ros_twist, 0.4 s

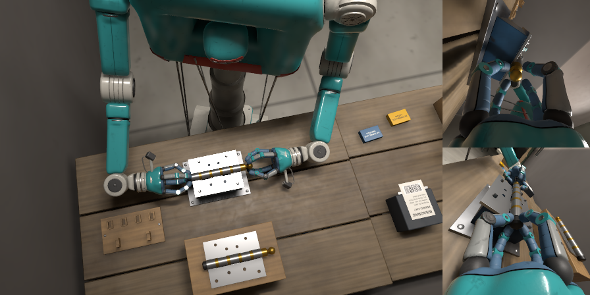R 397 -60 932, -27 96 -10, 96 27 -1, 16, tips 0 -14 122, 15 0 122, 0 15 122, -15 0 122. L 324 124 932, 37 -93 0, 90 35 26, 33, tips 0 23 123, 23 0 123, 0 -23 123, -23 0 123. Base. Camera 619 85 1943, -32 -6 -95, -17 99 0

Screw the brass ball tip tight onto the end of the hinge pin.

right_twist: {linear: {x: 0.000, y: 0.000, z: 0.000}, angular: {x: 0.00, y: 0.00, z: 0.00}}
right_gripper: {position: 0.002}
right_thumb: {thumb_x: 0.000, thumb_y: 0.000, thumb_z: 0.000}
right_index: {index_x: 0.000, index_y: 0.000, index_z: 0.000}
right_middle: {middle_x: 0.000, middle_y: 0.000, middle_z: 0.000}
right_ring: {ring_x: 0.000, ring_y: 0.000, ring_z: 0.000}
left_twist: {linear: {x: -0.001, y: 0.001, z: 0.000}, angular: {x: 0.00, y: 0.00, z: 0.00}}
left_gripper: {position: 0.006}
left_thumb: {thumb_x: 0.000, thumb_y: -0.023, thumb_z: -0.004}
left_index: {index_x: -0.031, index_y: 0.000, index_z: -0.006}
left_middle: {middle_x: 0.000, middle_y: 0.035, middle_z: -0.007}
left_ring: {ring_x: 0.036, ring_y: 0.000, ring_z: -0.007}
cmd_vel: {linear: {x: 0.000, y: 0.000}, angular: {z: 0.000}}
